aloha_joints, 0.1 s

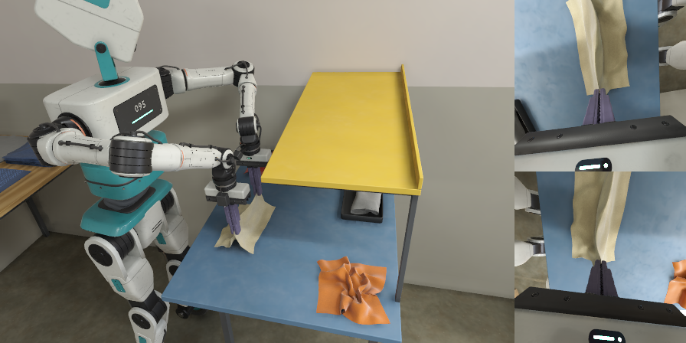R joints 98 12 -120 97 91 -61 -8, 429 -33 86, 6 0 -100, 100 3 6, 2. L joints 86 45 -106 112 77 -73 -18, 417 185 84, 5 0 -100, -100 -4 -5, 2. Torso joints 409. Base. Camera 887 -815 841, -36 77 -52, 92 37 -9
[1.500, 0.781, -1.853, 1.955, 1.341, -1.266, -0.311, 0.02, 1.709, 0.217, -2.087, 1.698, 1.589, -1.070, -0.147, 0.02, 0.409, 0.000, 0.000, 0.000]

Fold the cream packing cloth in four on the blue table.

[1.539, 0.789, -1.829, 1.977, 1.338, -1.274, -0.395, 0.00, 1.770, 0.230, -2.080, 1.784, 1.553, -1.093, 0.027, 0.00, 0.409, 0.000, 0.000, 0.000]
